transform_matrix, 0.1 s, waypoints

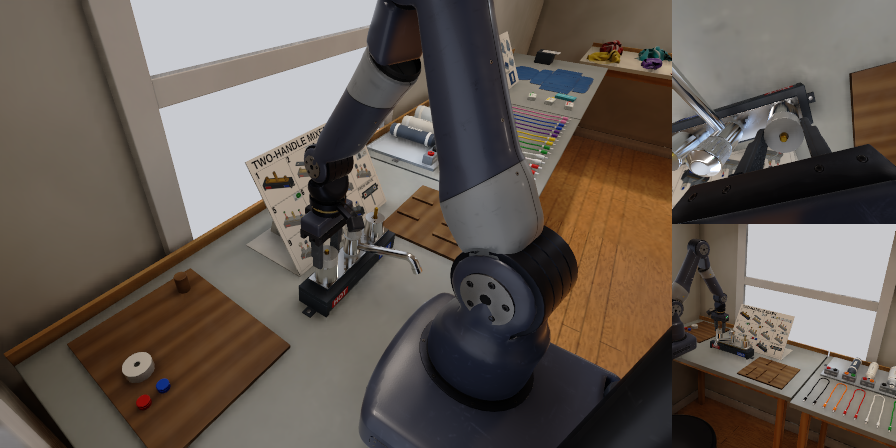R 398 -77 128, 0 0 -100, 0 100 0, 48. Base. Camera 56 388 655, 45 -65 -61, -81 -59 3
matrix: -1.000 0.004 0.001 0.398 0.004 1.000 -0.004 -0.077 -0.001 -0.004 -1.000 0.128; gripper: 0.048
base: 0.000 0.000 0.000

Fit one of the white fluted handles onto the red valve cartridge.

matrix: -1.000 0.009 0.004 0.397 0.009 1.000 -0.001 -0.078 -0.004 -0.001 -1.000 0.128; gripper: 0.062
